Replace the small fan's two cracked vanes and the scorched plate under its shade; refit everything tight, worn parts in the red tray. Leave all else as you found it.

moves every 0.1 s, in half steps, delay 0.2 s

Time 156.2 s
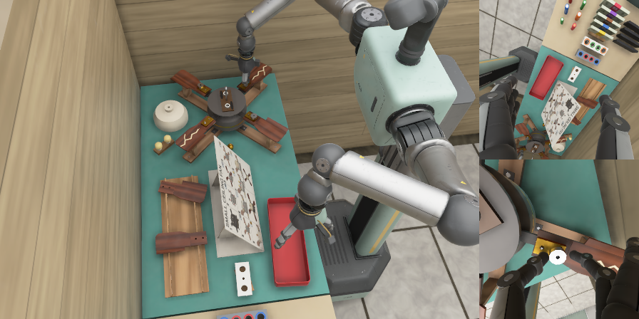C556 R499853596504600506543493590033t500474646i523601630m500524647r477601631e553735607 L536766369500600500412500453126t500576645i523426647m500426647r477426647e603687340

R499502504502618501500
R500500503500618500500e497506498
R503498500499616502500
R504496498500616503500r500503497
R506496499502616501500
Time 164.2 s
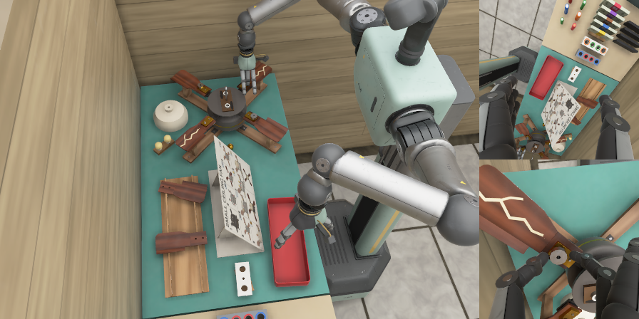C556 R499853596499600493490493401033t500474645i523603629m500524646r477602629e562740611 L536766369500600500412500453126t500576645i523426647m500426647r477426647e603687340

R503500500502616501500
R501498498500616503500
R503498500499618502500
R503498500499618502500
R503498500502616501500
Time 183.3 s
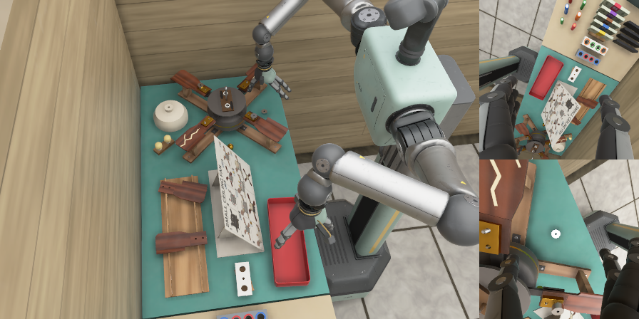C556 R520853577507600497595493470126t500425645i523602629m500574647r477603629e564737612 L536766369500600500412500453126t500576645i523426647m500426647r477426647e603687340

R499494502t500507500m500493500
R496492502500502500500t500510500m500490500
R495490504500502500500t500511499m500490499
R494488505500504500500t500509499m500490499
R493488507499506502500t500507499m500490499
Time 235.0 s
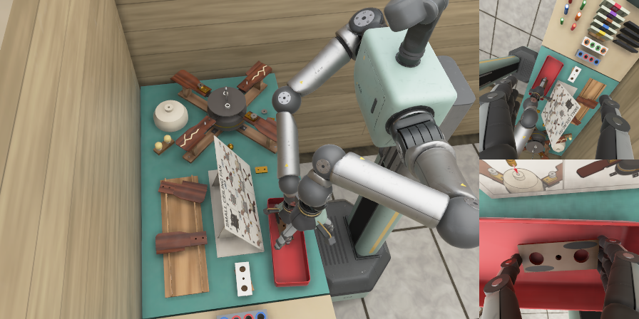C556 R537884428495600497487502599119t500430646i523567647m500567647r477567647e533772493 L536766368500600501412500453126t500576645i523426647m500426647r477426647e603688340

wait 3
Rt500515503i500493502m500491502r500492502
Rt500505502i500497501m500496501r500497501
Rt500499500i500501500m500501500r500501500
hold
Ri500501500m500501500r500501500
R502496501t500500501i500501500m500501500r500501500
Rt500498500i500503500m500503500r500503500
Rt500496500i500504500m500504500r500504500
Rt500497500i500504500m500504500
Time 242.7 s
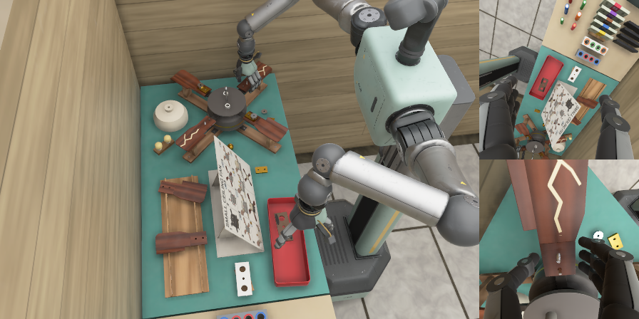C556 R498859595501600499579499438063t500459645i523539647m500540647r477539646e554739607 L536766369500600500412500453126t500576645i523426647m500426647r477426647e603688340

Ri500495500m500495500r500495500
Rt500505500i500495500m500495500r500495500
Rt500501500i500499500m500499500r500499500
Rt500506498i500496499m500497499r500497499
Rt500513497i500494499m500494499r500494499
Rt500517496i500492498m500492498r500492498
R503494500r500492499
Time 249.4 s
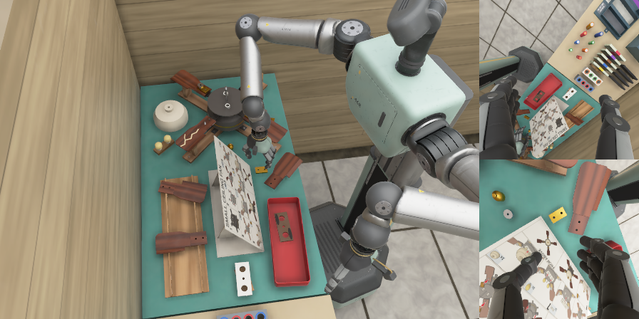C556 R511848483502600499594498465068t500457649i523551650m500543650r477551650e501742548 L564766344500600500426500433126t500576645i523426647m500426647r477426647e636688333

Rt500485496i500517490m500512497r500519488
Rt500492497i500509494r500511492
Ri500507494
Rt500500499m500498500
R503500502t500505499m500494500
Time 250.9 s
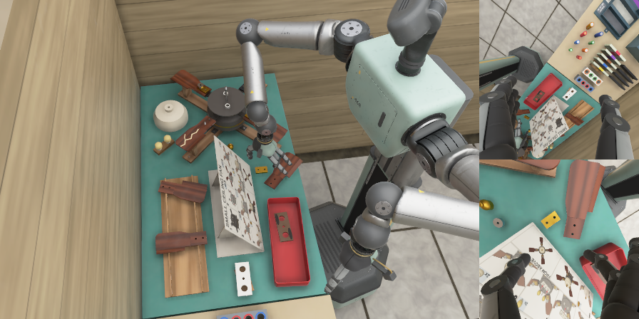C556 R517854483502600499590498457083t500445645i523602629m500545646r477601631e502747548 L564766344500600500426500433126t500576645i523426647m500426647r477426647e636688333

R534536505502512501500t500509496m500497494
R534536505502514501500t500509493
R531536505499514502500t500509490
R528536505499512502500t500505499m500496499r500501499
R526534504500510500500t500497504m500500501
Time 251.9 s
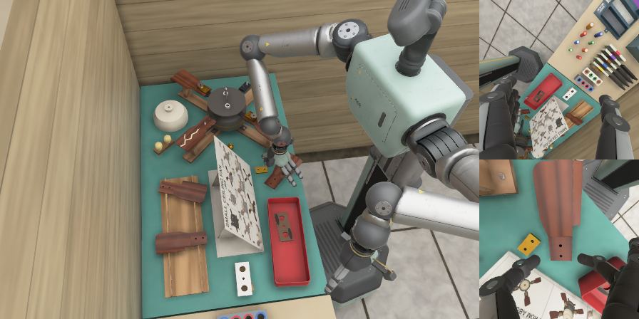C556 R531873485500600500580500440055t500462638i523602629m500534636r477600631e505761544 L564766344500600500426500433126t500576645i523426647m500426647r477426647e636688333

R508516503499502502500t500501497m500501500
R503512502t500500498
R503510502
R503506502
R502502501
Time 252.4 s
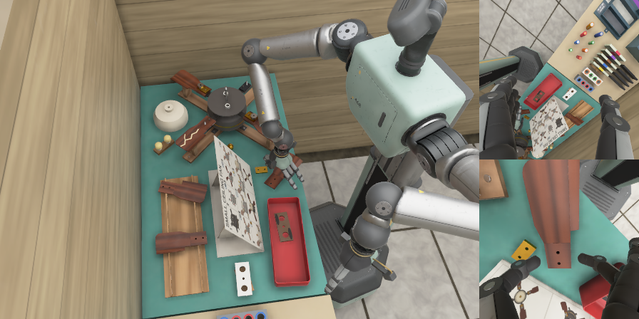C556 R532878485500600500578500438056t500463634i523602629m500536636r477600631e506765543 L564766344500600500426500433126t500576645i523426647m500426647r477426647e636688333

hold
hold
R501514506
R500528510
R501532508
R502530504
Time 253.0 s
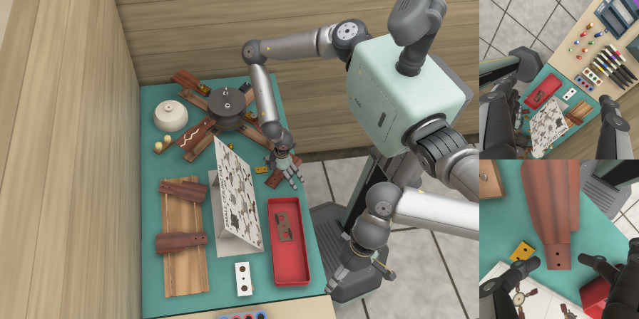C556 R532880486500600500578500438056t500463634i523602629m500536636r477600631e507766543 L564766344500600500426500433126t500576645i523426647m500426647r477426647e636688333

R502526501
R502516501
R502508501
hold
hold
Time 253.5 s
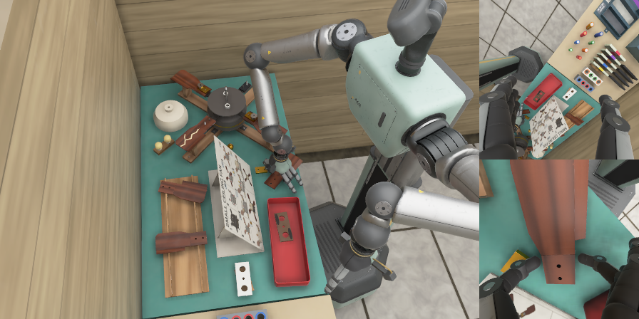C556 R533887486500600500578500438056t500463634i523602629m500536636r477600631e509770543 L563766344500600500426500433126t500576645i523426647m500426647r477426647e636688333

hold
hold
hold
R499498502
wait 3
R502500501
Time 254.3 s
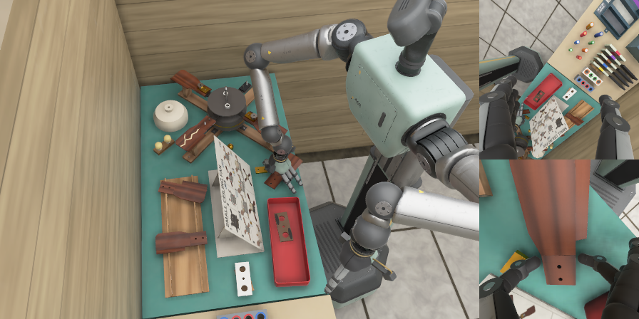C556 R532887487500600500578500438056t500463634i523602629m500536636r477600631e509769543 L564766344500600500426500433126t500576645i523426647m500426647r477426647e636688333

R502502501
R502504501
R500504503
R502504501
R502504501
R502506501
R502498501
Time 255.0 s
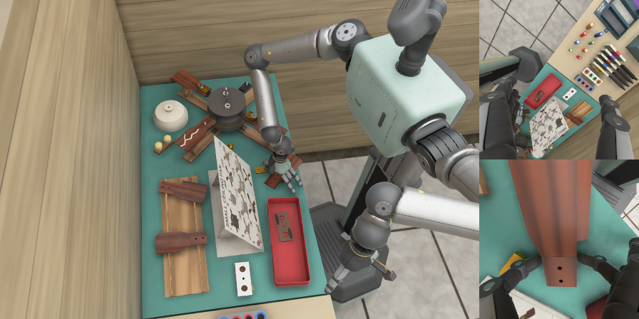C556 R532888487500600500578500438055t500463634i523602629m500536636r477600631e509770543 L564766344500600500426500433126t500576645i523426647m500426647r477426647e636688333

hold
hold
hold
hold
hold
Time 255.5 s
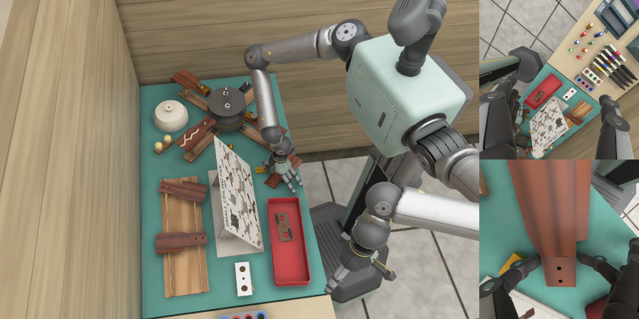C556 R532888486500600500578500438056t500462634i523602629m500536636r477600631e509770543 L563766344500600500426500433126t500576645i523426647m500426647r477426647e636688333

R500502500
R500506500
R499508502t500503497m500497496r500502498
R500506503500500500500t500506495m500494495
R502504501t500509496m500490496
R502500501t500506500m500498500
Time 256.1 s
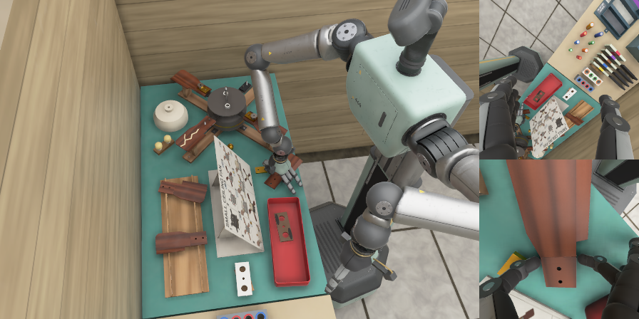C556 R532889486500600500578500438051t500465631i523602629m500533632r477600632e509770543 L564766344500600500426500432126t500576645i523426647m500426647r477426647e636688333

R502500501t500501503i500499502m500495500r500502498
R502502501t500503502i500496503m500490497r500499501
Rt500500502i500495505m500494498r500498501
R502504501i500494505r500499501
Ri500494504m500496499
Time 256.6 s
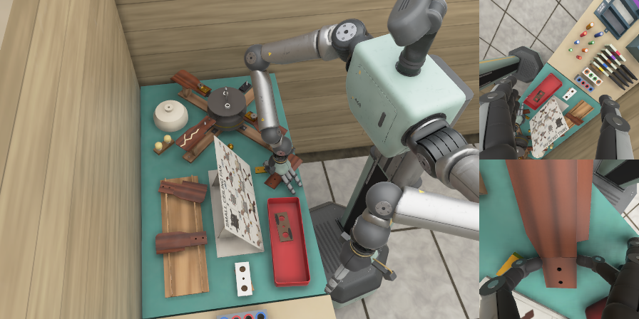C556 R532889486499600500578500438048t500466632i523599632m500531632r477598633e509771542 L564766344500600500426500433126t500576645i523426647m500426647r477426647e636688333

Rt500502501i500499501r500497502
Rr500499501
hold
R500504503r500498501
Rr500499500
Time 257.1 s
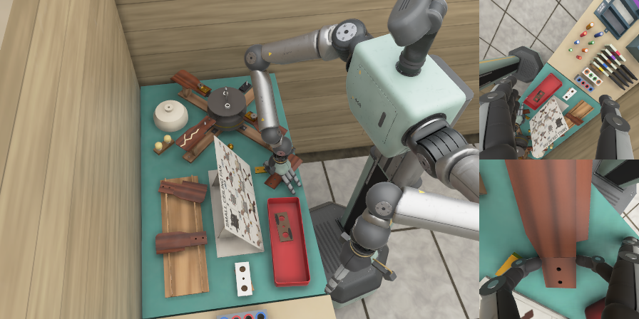C556 R532889486500600500578500438048t500465632i523598634m500531632r477598633e509771542 L564766344500600500426500433126t500576645i523426647m500426647r477426647e636688333

hold
Rr500496503
hold
R500502503
R500498503
R500492503
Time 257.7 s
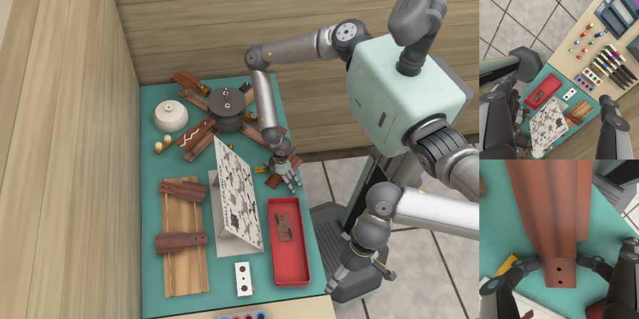C556 R532889486500600500578500438048t500465632i523598633m500531632r477596634e509771542 L564766344500600500426500433126t500576645i523426647m500426647r477426647e636688333

R500488503
R502484501t500503498m500495498
R502480501t500503498m500496498
R500478503t500506494i500499501m500494497r500499501
R502480501i500498501m500493498r500498502
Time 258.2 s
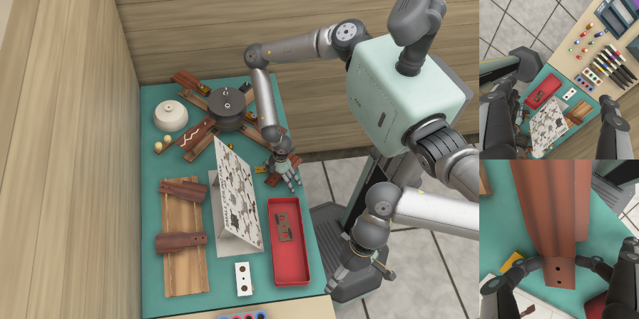C556 R532886486500600500578500438046t500466632i523598633m500530631r477594636e508769543 L563766344500600500426500433126t500576645i523426647m500426647r477426647e636688333

R502482501t500507495i500498502m500492498r500497502
R502480501i500498501m500491498r500499501
R502480501i500496503m500490497
R500480503t500508497i500495503m500488497r500499500
R502484501i500494504m500488496r500501499
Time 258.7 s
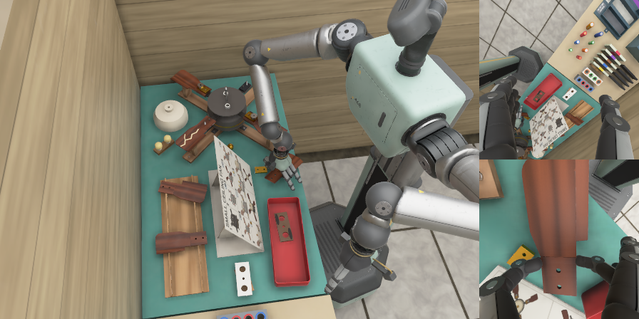C556 R532881486500600500578500438047t500466630i523594636m500531631r477592638e508766545 L563766344500600500426500433126t500576645i523426647m500426647r477426647e636688333

R502492501t500509497i500495503m500487496r500499500
Rt500510496i500494504m500486495r500496502
Ri500494503m500485495r500494504
Rt500511496i500495503r500493504
R502498501i500496502m500484495r500493504
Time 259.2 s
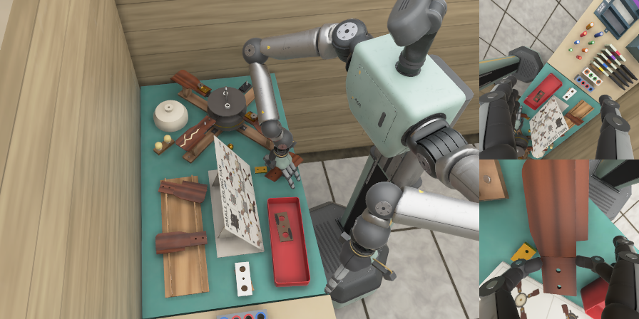C556 R532879486500600500578500438046t500466630i523587641m500530631r477589639e507766545 L564766344500600500426500433126t500576645i523426647m500426647r477426647e636688333

Ri500495502
R502492501t500512495r500496502
R502484501
R500470493501504498500i500498501r500497501
R500458483501508498500
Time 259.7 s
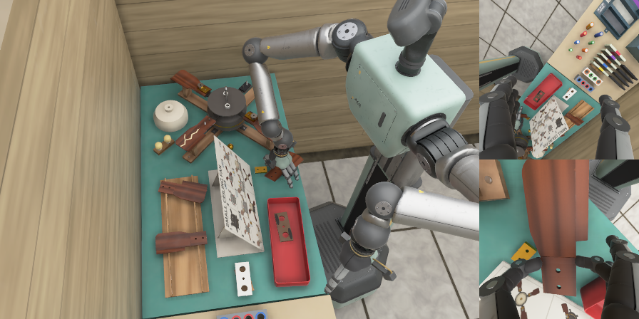C556 R532878486500600500578500438046t500466630i523579644m500530631r477581644e507765545 L564766344500600500426500433126t500576645i523426647m500426647r477426647e636688333

R502456462504516498500e479488453
R505462445507526497500e478496425
R504476422510536497500e482510401
R507490404511542495500e489516386
R509498395510546493500e492504374
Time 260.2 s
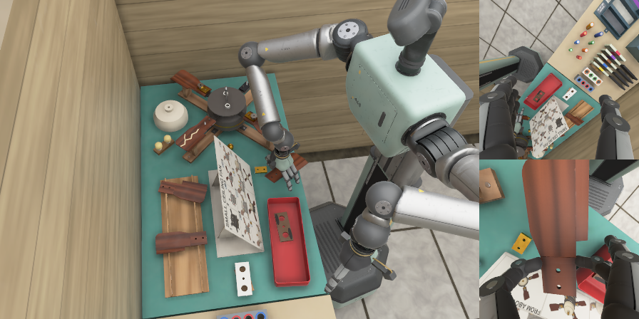C556 R533868477502600503568501426046t500466630i523578645m500530631r477578645e504763537 L563766344500600500426500432126t500576645i523426647m500426647r477426647e636688333

R507502394509548491500e499498381
R506506396509548491500e506494389
R507508401506546492500e514500404
R506506413503540492500e519506425
R507506436503532492500
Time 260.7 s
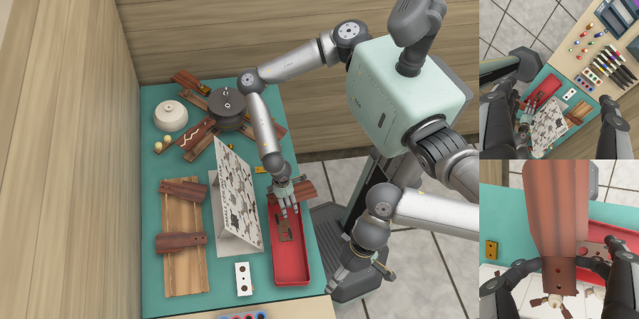C556 R535869445514599509526505404046t500466630i523578645m500530631r477578645e504764500 L564766343500600500426500433126t500576645i523426647m500426647r477426647e636688333

R504504456501522496500
R501502474500514497500
R501500488
hold
hold
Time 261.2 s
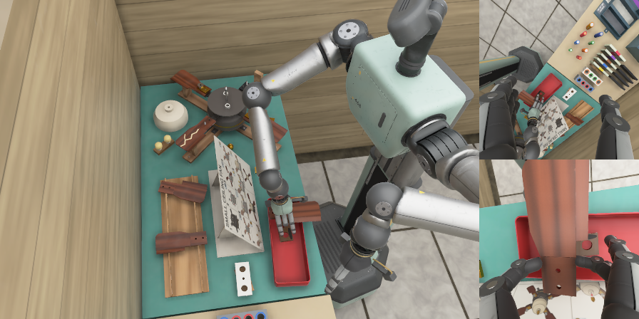C556 R536870433521598508508506401046t500466630i523578645m500530631r477578645e507766492 L564766343500600500426500433126t500576645i523426647m500426647r477426647e636688333

hold
hold
hold
R501500506
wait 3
R494508508500502500500
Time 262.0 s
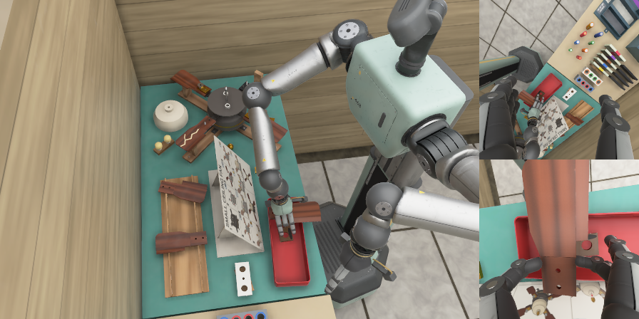C556 R536870434520598508508506401046t500466630i523578645m500530631r477578645e507767492 L564766343500600501426500432126t500576645i523426647m500426647r477426647e636688333

R488520513
R490522510498502499500
R498516503
R502508501
hold
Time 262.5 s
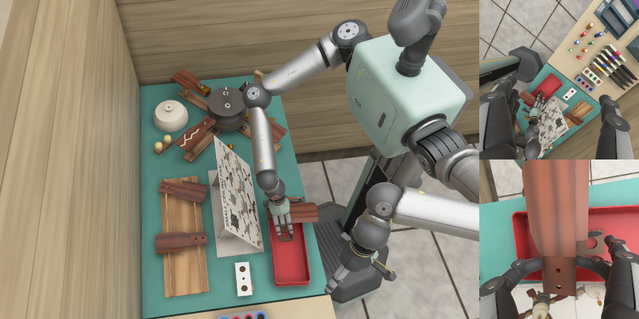C556 R534874435521598507507506400046t500466630i523578645m500530631r477578645e508768494 L564766343500600501426500433126t500576645i523426647m500426647r477426647e636688333

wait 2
R500498503
hold
R500500503
R500502503
R503504502
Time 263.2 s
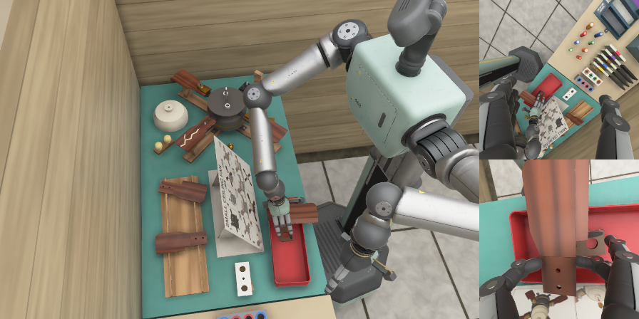C556 R534875435521598507507505400046t500466630i523578645m500530631r477578645e508769494 L564766343500600501426500433126t500576645i523426647m500426647r477426647e636688333

R502504501
R500504503
R500504503
R500504503
R500502503
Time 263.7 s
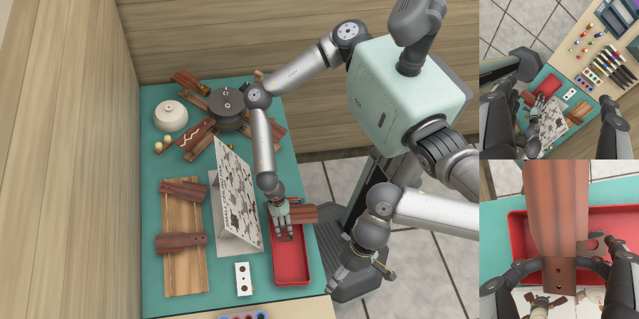C556 R535876435521598507507506400046t500466630i523578645m500530631r477578645e508769493 L564766343500600501426500433126t500576645i523426647m500426647r477426647e636688333

R500498503
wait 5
Rt500511496m500486496r500499500
Rt500506498m500493499
Rt500500501m500499500r500501500
Rt500499501m500501500r500501500
hold
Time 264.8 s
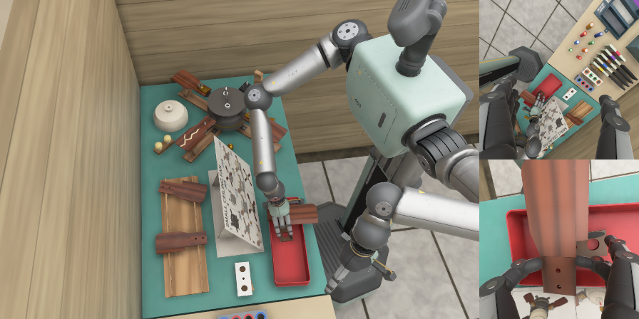C556 R534877435521598507507506400047t500466630i523578645m500530631r477577645e509770493 L564766343500600501426500433126t500576645i523426647m500426647r477426647e636688333

Rt500499502
Rm500501500
Rt500493508i500503499m500506505r500503499
Rt500494507i500513493m500507507r500513493
Rt500497505i500516491m500505506r500515491
Rt500501501i500518488r500516489
